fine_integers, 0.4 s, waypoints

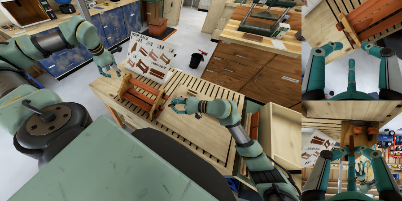R 434 124 125, 1 83 -55, -89 25 37, 9, tips 0 -13 146, 12 7 146, -9 5 145. L 358 489 231, 27 0 -96, 1 -100 0, 50, tips 0 33 147, 29 -16 147, -28 -16 147. Base. Camera 85 44 614, 48 33 -81, 57 -82 0
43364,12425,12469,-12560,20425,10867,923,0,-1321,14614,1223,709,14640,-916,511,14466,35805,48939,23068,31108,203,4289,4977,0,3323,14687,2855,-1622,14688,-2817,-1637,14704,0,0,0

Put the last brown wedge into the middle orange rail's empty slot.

41461,16694,10666,-12366,19992,11283,0,0,-1122,14477,984,362,14500,-891,485,14450,35830,48945,23060,31109,201,4287,4943,0,3334,14685,2865,-1631,14682,-2822,-1653,14699,9,10,2
